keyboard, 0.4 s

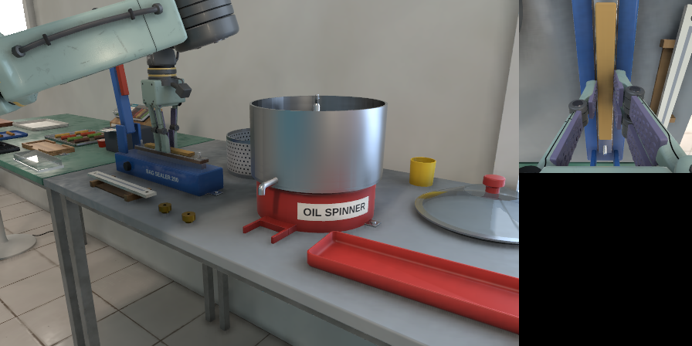R -219 195 913, 0 100 0, -65 0 -76, 18. Base. Camera 1048, 0 29 96, 100 2 0

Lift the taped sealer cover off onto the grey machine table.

> r21 x18
